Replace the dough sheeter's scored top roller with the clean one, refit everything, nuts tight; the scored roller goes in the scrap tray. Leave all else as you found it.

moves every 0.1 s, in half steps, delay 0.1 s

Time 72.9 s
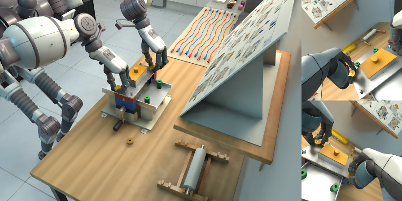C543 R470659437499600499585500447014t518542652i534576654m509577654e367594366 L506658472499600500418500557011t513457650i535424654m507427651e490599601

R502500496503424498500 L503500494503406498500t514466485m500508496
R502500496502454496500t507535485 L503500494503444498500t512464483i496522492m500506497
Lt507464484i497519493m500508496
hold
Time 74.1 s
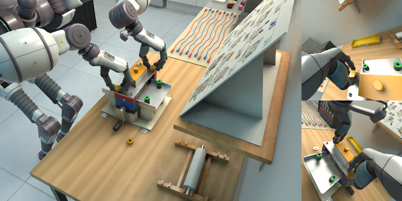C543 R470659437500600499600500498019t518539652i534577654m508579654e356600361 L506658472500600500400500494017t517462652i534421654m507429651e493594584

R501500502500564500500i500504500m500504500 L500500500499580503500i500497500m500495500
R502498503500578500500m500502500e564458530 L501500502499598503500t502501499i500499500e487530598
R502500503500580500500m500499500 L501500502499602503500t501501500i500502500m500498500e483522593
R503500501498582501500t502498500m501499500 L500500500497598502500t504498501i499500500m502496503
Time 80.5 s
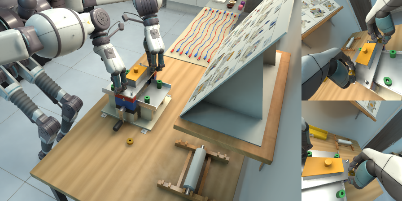C543 R471660437499600499546499411015t521542652i534578654m508577653e382589374 L506658472500600500458500591013t522457652i534423653m507424653e492625608

R499498498502410499500t504528489i497485495e406540450 L501500497501400497500t503475490i497512496m501511495
R501500497502414499500t502516495i498491498m500492497 L501500497503396498500t501485495i498507497m500506497
R501500497502414499500t500502499i500498499m501499499e422542465 L501500497503392498500t500497499i500501499m499501499
R501498497503420498500t500499500i500501500m501500500 L502500496503402498500t500499500i501500500m499500500
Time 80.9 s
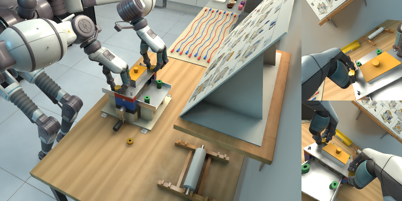C543 R470660437499600498593500464016t521542652i534578654m508577654e364596365 L506658472499600499407499537015t522459652i534422654m509424653e495621596

R502498499503452498500m500501500 L502500499502440496500t500500499i500499500m500499500e507476433
R501500502502492499500t500499500i500501500 L503500501503490498500t501499499
R500500504503540501500m500501500e526508506 L502498503502548499500t501499499i500498500m500499500e490488547
R500498504503572501500t500498500i500503500m500503500 L502498503501588502500t501501500i500496500m500497500
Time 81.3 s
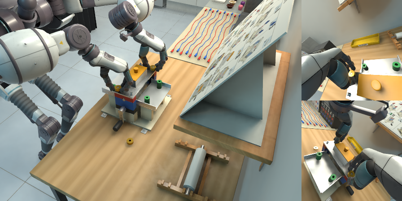C543 R470660436500600499600500498020t521539652i535579654m508579654e356601361 L506658471500600500400500495019t521462652i535421654m508422653e497617583

R502500503500586500500m500503500 L502498503498604501500i500497500m500496500e481518606
R504500502500586500500 L502500503498606501500t500501500i500499500
R504500502500588500500e591462544 L502500503497600502500i500502500m500499500
R503502501498592501500t500498500 L501502502497594502500m500502500
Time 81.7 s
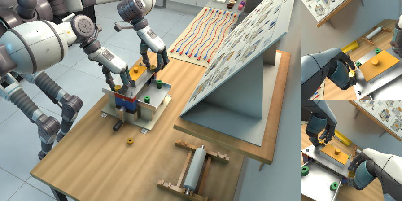C543 R470659437500600500589500454025t521537652i535582654m508582654e368598365 L506658472500600501413499549024t522463652i535418654m508419653e494620600

R501500502498598504500t501500501i499498500m501498500e599450563 L500500500497590502500t499501501i499499501m501500501e488524539
R501502502499602503500t501502501i499496500m501496500e598454568 L503500501497588502500t499499501i499502501m501502501
R502500503497596502500i499496500m500496500e583440572 L503500501498582504500m501498501
R501502502497560502500t500499500i499500500m500501500e551452551 L503502501498550504500t500497500i500504500
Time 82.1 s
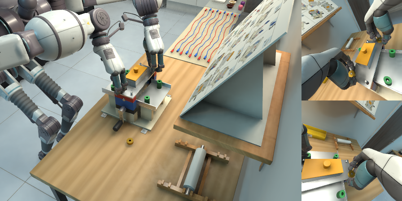C543 R470659437500600501543501410025t521536653i534582654m509581654e386590376 L506658472501600501460499592024t522464653i534419654m508419654e492624608

R500500500497514502500t501512497i499495499m500495498 L499502498499512503500t500497499i500502499m500502499
R497500499498460501500t504529489i498486495m499485494 L497502499500466500500t502479494i498510497m499512496
R497500499500420500500t505538483i498480493m499480491 L496502500502434499500t504464485i497519493m499519492
R496500498500402500500t505537483i498480493 L497500499502414499500t507457479i497523492m499520491e503490494
